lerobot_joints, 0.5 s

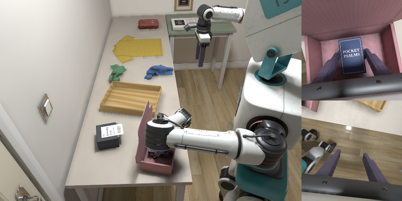R joints 127 68 -104 112 110 -103 19, 381 -330 334, 0 0 -100, 44 -90 0, 66. L joints 94 17 -124 111 -124 68 119, 448 84 51, 40 8 -91, 20 -98 0, 76. Torso joints 396. Base. Camera 178 733 988, 32 -68 -66, -92 -40 -3
{"right_j1.pos": 126.8, "right_j2.pos": 68.0, "right_j3.pos": -104.3, "right_j4.pos": 112.1, "right_j5.pos": 110.0, "right_j6.pos": -103.2, "right_j7.pos": 18.9, "right_grip.pos": 52, "left_j1.pos": 93.5, "left_j2.pos": 17.3, "left_j3.pos": -123.9, "left_j4.pos": 111.4, "left_j5.pos": -124.5, "left_j6.pos": 67.9, "left_j7.pos": 118.8, "left_grip.pos": 59, "t1.pos": 396.1, "forward.pos": 0.0, "left.pos": 0.0, "turn_left.pos": 0.0}

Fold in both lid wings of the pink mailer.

{"right_j1.pos": 126.8, "right_j2.pos": 68.0, "right_j3.pos": -104.3, "right_j4.pos": 112.2, "right_j5.pos": 110.0, "right_j6.pos": -103.2, "right_j7.pos": 18.9, "right_grip.pos": 52, "left_j1.pos": 96.2, "left_j2.pos": 18.5, "left_j3.pos": -122.0, "left_j4.pos": 113.6, "left_j5.pos": -121.6, "left_j6.pos": 69.4, "left_j7.pos": 117.5, "left_grip.pos": 62, "t1.pos": 396.3, "forward.pos": -0.1, "left.pos": 0.0, "turn_left.pos": 0.0}
